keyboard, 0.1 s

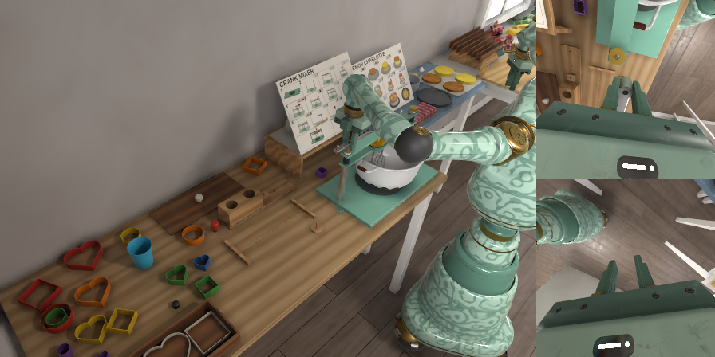R 1001 824 1568, -1 100 -1, 3 1 100, 31. L 270 819 1138, 0 100 -1, 68 0 -73, 21. Base. Camera 1943, 0 65 76, 100 0 0

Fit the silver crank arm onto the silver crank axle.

L> d16 r2 w16 x21
